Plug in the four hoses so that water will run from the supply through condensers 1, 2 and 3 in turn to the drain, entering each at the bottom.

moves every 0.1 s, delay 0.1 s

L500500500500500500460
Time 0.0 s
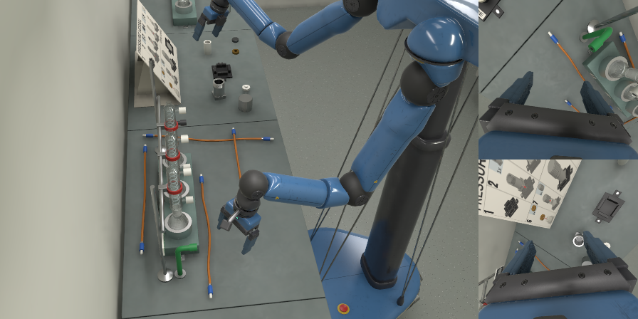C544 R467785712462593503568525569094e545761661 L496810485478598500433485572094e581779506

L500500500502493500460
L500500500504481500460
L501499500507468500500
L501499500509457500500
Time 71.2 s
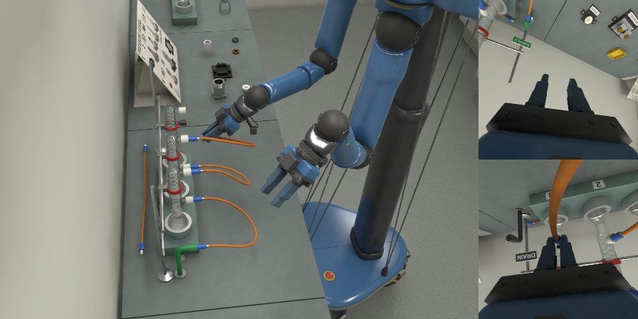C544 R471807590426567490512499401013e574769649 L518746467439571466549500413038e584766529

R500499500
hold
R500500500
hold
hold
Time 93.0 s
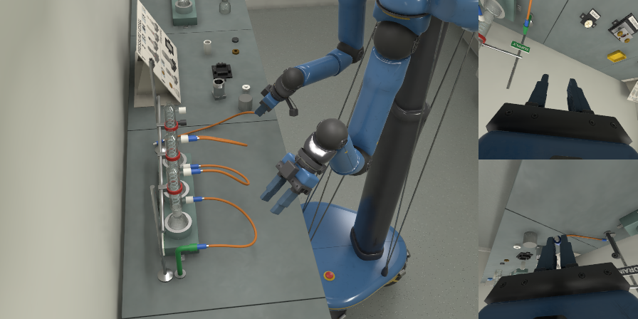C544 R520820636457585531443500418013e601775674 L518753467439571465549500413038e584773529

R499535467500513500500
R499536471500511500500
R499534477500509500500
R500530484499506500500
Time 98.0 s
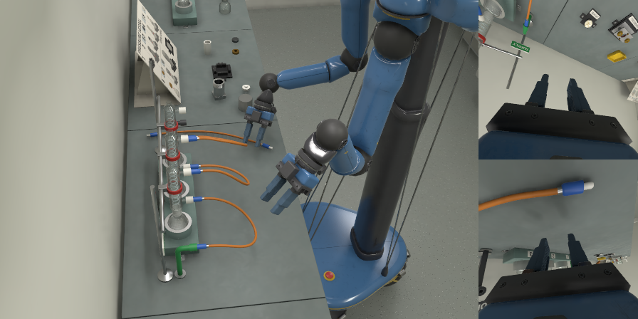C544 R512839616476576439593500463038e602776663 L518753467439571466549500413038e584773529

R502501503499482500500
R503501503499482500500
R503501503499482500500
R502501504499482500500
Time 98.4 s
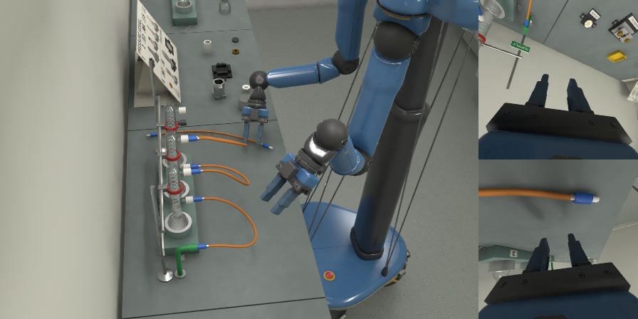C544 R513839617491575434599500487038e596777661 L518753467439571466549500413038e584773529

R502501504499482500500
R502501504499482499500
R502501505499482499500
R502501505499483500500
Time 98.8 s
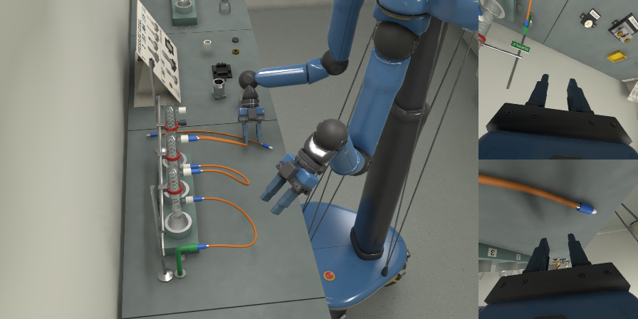C544 R514840619513573433598500518038e583777660 L518753467439571466549500413038e584773529

R502501505499486500500
R502501504499489499500
R501500502500493499500
R501500501500496500500
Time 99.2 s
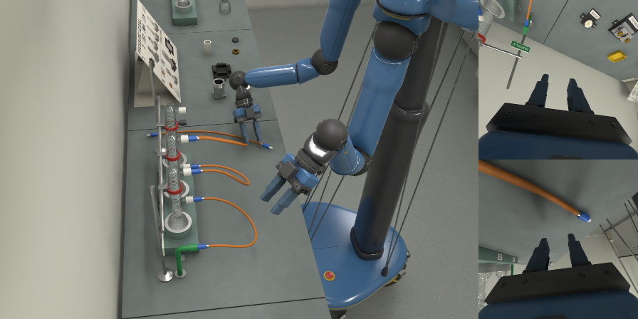C544 R515840620525572435593500536038e577777660 L518753467439571466549500413038e584773529

hold
hold
hold
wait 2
R502499504502495501500
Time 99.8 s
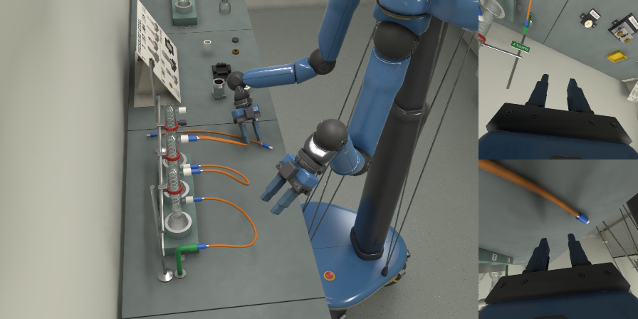C544 R515840621528572436592500540038e575777660 L518753467439571466549500413038e584773529

R505498509503491501500
R507498514504487502500
R508500517505485503500
R507501514504486503500
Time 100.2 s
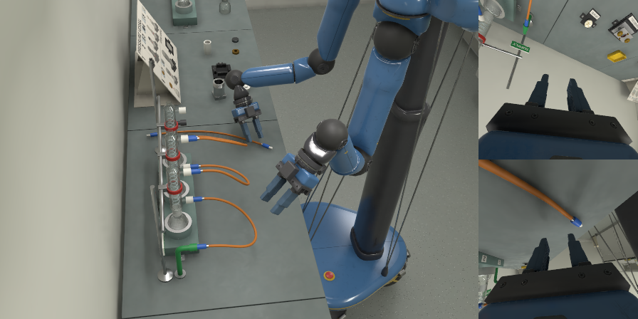C544 R517840624534575443586500551038e574777660 L518753467439571466549500413038e584773529

R506502510503489502500
R504502507502493501500
R502501504501497501500
R501500502
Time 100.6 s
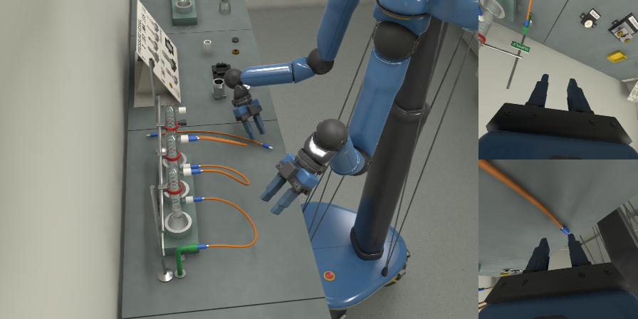C544 R519841630540579453576500565038e574776660 L518753467439571466549500413038e584773529

R501500501500499500500
hold
hold
hold
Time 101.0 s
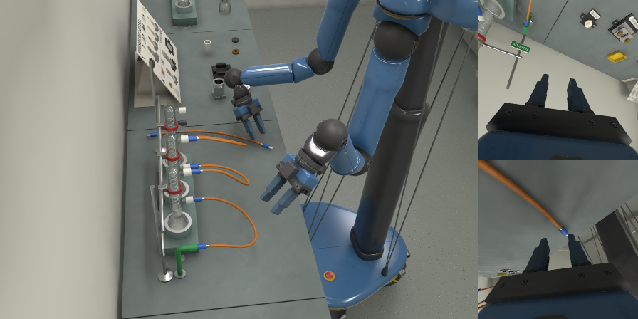C544 R520841630540579454575500566038e574776660 L518753467439571465549500413038e584773529

R510512495
R519524490
R518522491
R511513494
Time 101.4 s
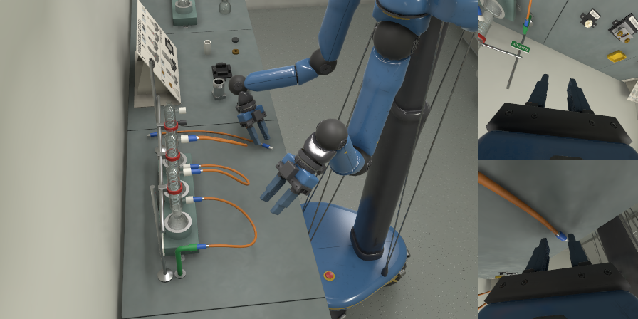C544 R525848627541579454575500566038e576777660 L518753467439571466549500413038e584773529

R505506497
hold
hold
hold
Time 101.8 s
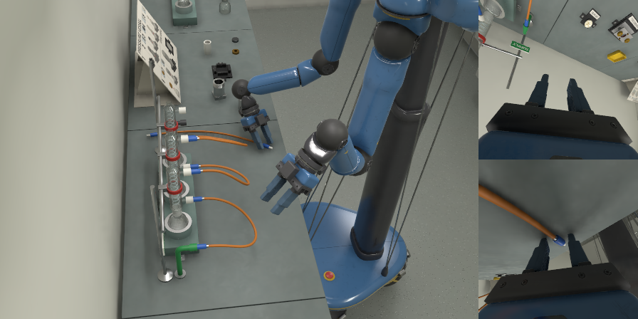C544 R527850626540579454575500566038e578777660 L518753467439571465549500413038e584773529

R501500500500500500462
hold
hold
hold
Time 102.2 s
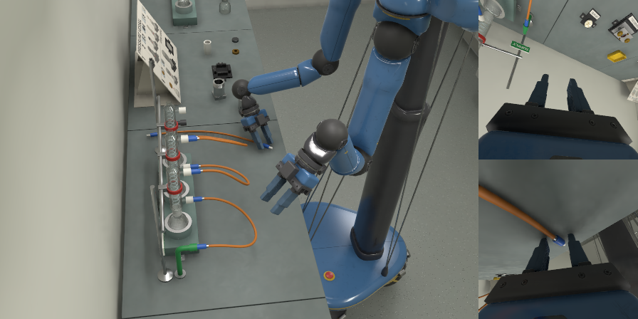C544 R527850626540579454575500566038e578777660 L518753467439571466549500413038e584773529

hold
hold
hold
hold
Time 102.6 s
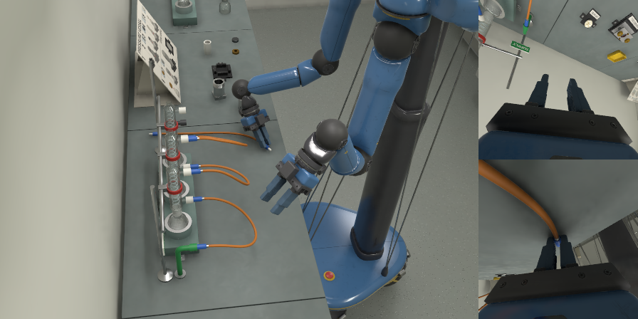C544 R527850626540579454575500566013e578777660 L518753467439571466549500413038e584773529

R500498500
R500490498500504500500
R499480495500509500500
R500472490500513500500
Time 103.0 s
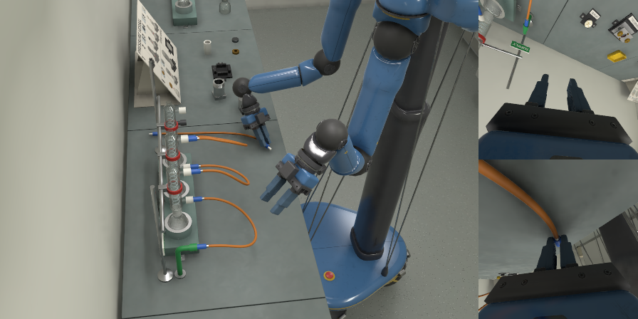C544 R527847625538579452578500562013e580777660 L518753467439571466549500413038e584773529

R502469485500516500500
R502470481499518500500
R502472478499519500500
R502474475499519500500
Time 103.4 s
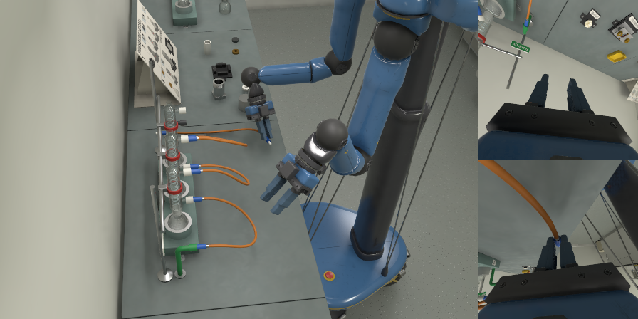C544 R527834618525579444591500541013e590777661 L518753467439571465549500413038e584773529

R502475474499518500500
R503477473499518499500
R503478472500518499500
R502478473500518500500
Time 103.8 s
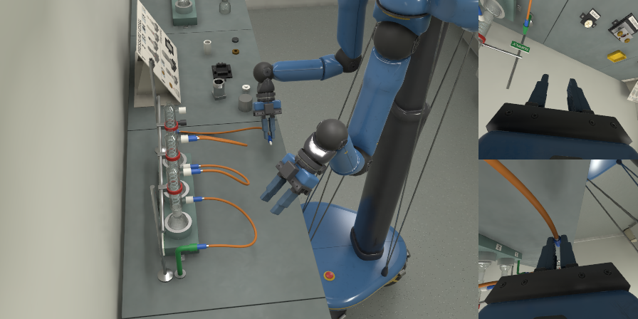C544 R528822605506579439599500510013e601776665 L518753467439571465549500413038e584773529

R500479475499518500500
R496479478499518500500
R494479480500519500500
R491479482500519500500
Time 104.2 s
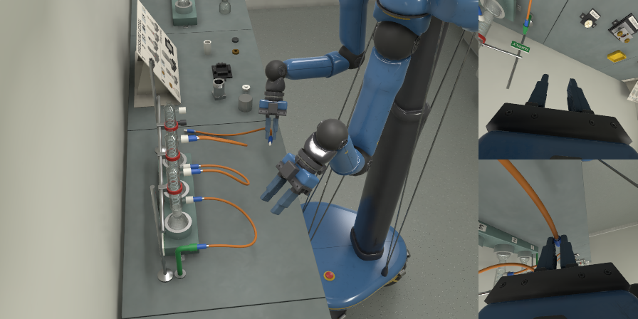C544 R527812595489579440598500482013e602776669 L518753467439571465549500413038e584773529

R488479484499518500500
R485479487499518500500
R483479490500518500500
R479479493500518500500
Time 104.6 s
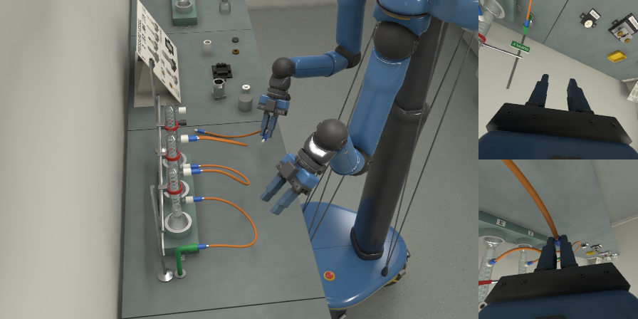C544 R522804589474579444591500458013e599776670 L518753467439571465549500413038e584773529

R477480495500518500500
R474480497500518500500
R471479499500519500500
R470479501500519500500
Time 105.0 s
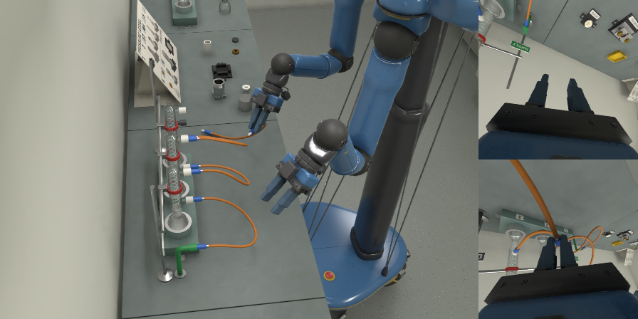C544 R511795587460579453576500435013e592777665 L518753467439571465549500413038e584773529

R469480502500518500500
R468480503500518500500
R467481504500518500500
R467482503500518500500
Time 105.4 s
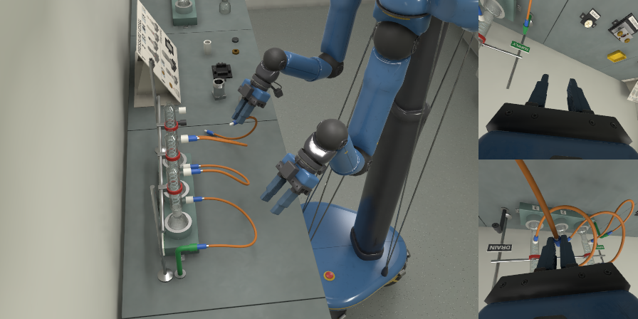C544 R497786588448579466554499416013e582777656 L518753467439571465549500413038e584773529

R466483502500518500500
R465485502501518500500
R466487501501518500500
R472490500500515500500
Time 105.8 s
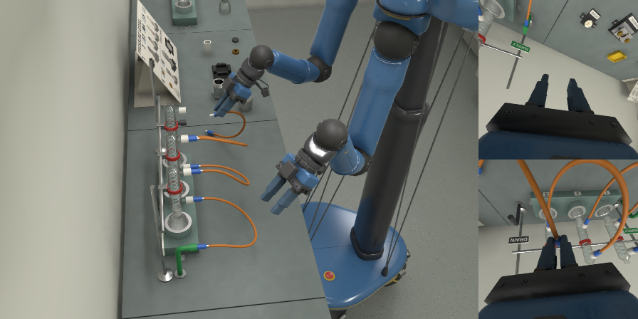C544 R481779589441579482529500404013e569774645 L518753467439571465549500413038e584773529

R479494500500511501500
R486497501500507501500
R493499501500503500500
R497499501500501500500
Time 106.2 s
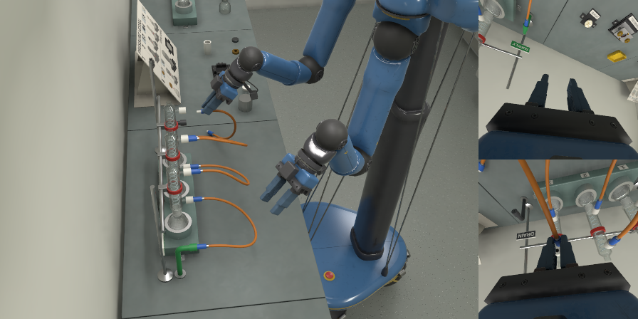C544 R472777589439579491514500401013e562771639 L518753467439571466549500413038e584773529

R499500500500501500500
hold
hold
hold
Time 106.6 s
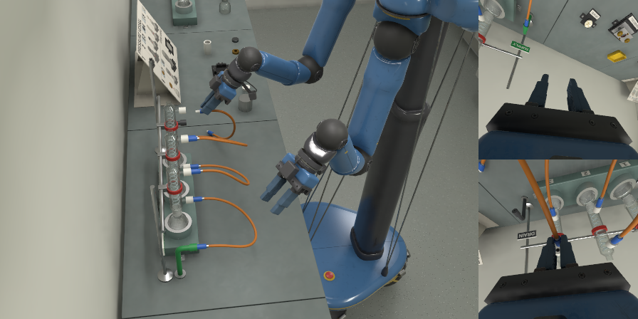C544 R472777589439579492513500401013e561771638 L518753467439571466549500413038e584773529

R491499504500500499500
R482499507
R481499504500500499500
R485499500
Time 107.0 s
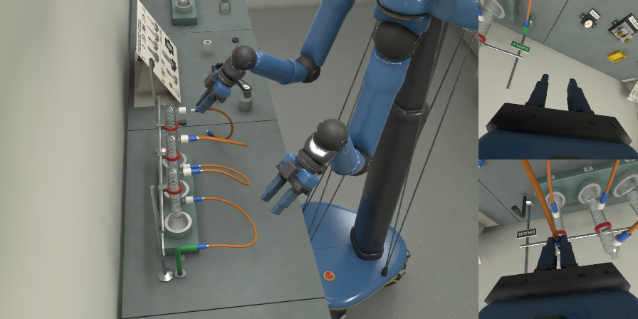C544 R467777591440579492512500401013e558770638 L518753467439571466549500413038e584773529

R487499498
R488499498500500502500
R488499498
R485499498499500503500
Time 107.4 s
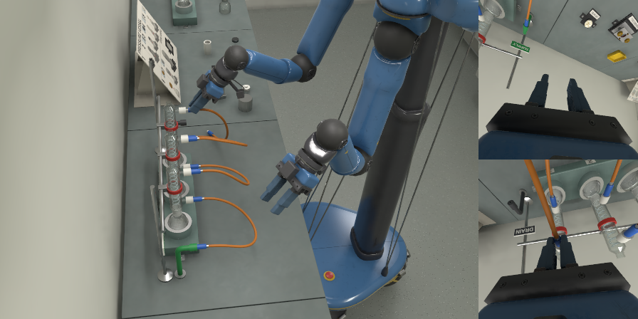C544 R462777590440580493512500401013e554768636 L518753467438571466549500413038e584773529

R482499498499500504500
R480499497
R481499497
R486499498
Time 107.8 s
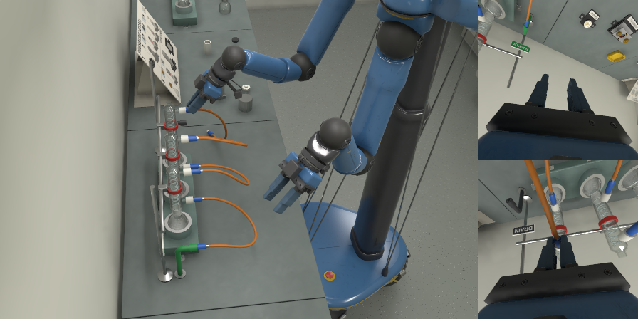C544 R460777590440580493512500401013e552767636 L520752467438571465549500413038e584773529

R494499499499500502500
R503499500500500500500
R504499500
R504499500
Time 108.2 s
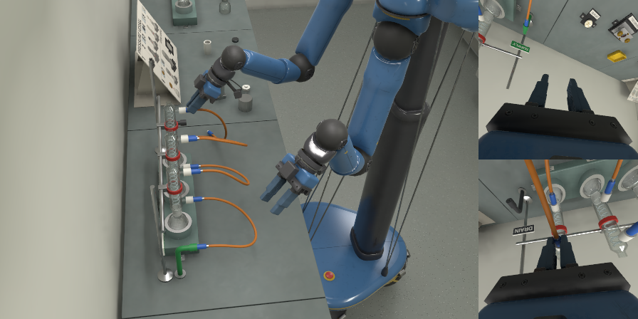C544 R460777590440580493512500401013e553767636 L517753467439571466549500413038e584773529

hold
hold
R503499500500500499525
hold
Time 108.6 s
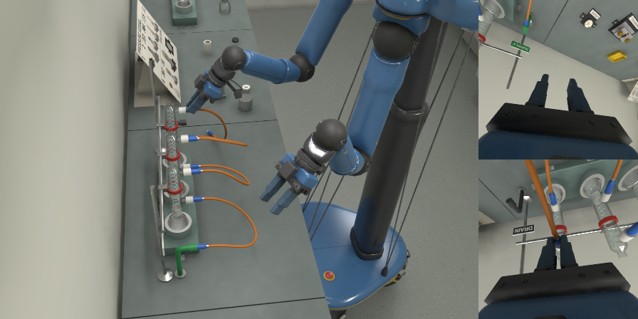C544 R460777590440580493512500401013e553767636 L518753467439571466549500413038e584773529

hold
hold
hold
hold
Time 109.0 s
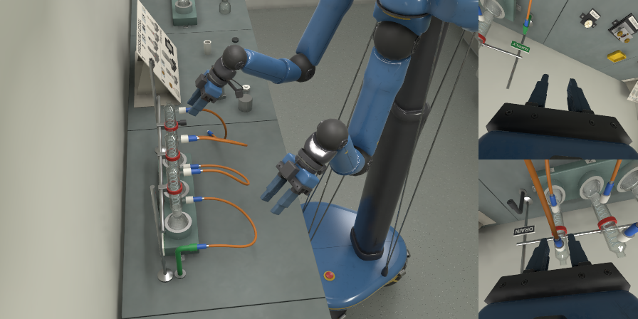C544 R462777590441580493513500401038e553767636 L518753467439571465549500413038e584773529

R501499501
R510495503500502500500
R521493507500505500500
R531496517500510500500
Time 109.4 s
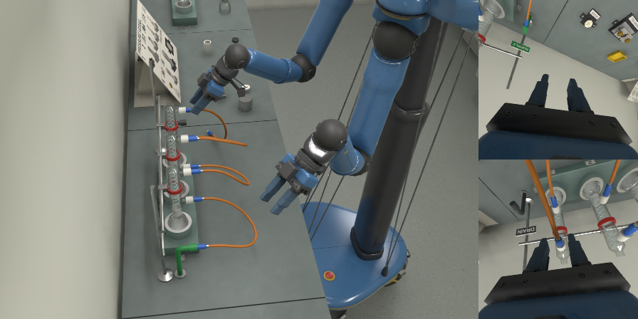C544 R466775592441580495509500400038e556768637 L518753467439571466549500413038e584773529

R536502527500514500500
R530514534500516500500
R519527536500516500500
R509536534500516500500
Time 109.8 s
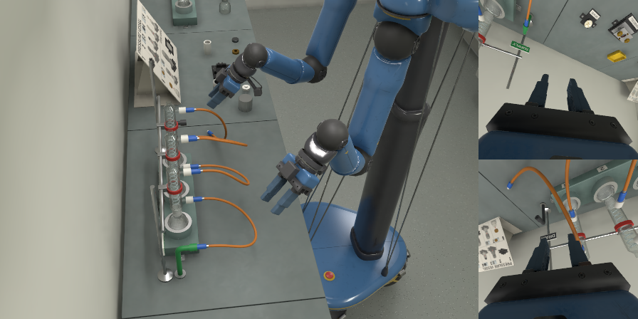C544 R478779603440580506489500401038e564773642 L518753467439571466549500413038e584773529

R503540532500516500500
R500542529500515500500
R498543526500515500500 L500500500
R498543524500515500500
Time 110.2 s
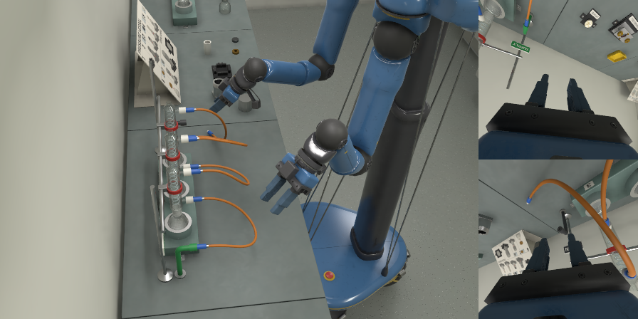C544 R479800618444580522463500407038e573776651 L518753467439571466549500413038e584773529

R498543524501514500500
R497543524500514500500
R496544524500515500500
R496544523500515500500
